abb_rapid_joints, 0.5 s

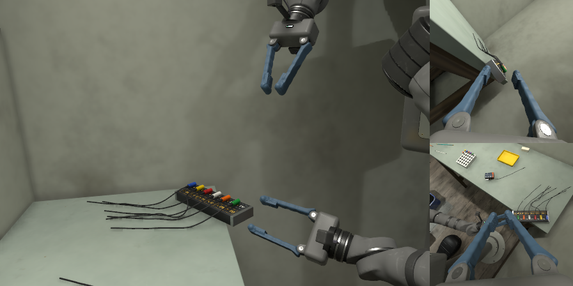R joints 157 -15 -130 102 33 37 -91, 326 271 310, -9 63 -77, 99 14 0, 18. L joints -50 18 -9 124 -108 -50 8, 322 324 24, 95 26 16, 8 -70 70, 54. Camera -161 899 417, 71 -65 -28, -69 -73 -5
T_ROB_R: MoveAbsJ [157.4,-15.2,-129.9,101.9,33.3,36.6,-90.9], vmax, fine, tool0;
T_ROB_R: g_MoveTo 17.7;
T_ROB_L: MoveAbsJ [-49.9,18.4,-8.9,124.2,-108.1,-50.0,7.6], vmax, fine, tool0;
T_ROB_L: g_MoveTo 53.9;

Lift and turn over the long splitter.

T_ROB_L: MoveAbsJ [-38.3,-7.9,-10.8,117.9,-102.0,-65.1,14.5], vmax, fine, tool0;
